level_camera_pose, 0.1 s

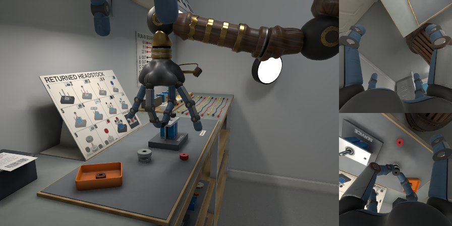R -22 184 688, 0 100 0, -53 0 -85, 17, tips 0 -17 179, 119 0 176, 0 20 179, -123 0 175. L -112 -47 249, 0 100 0, 15 0 99, 195, tips 0 110 179, 110 0 179, 0 -110 179, -110 0 179. Base. Camera 322, 0 23 97, 100 0 0
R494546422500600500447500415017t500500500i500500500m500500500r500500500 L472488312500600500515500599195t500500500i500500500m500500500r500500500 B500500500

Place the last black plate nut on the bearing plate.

R495540434500600500440500420002t500510494i496500502m499485492r495500497
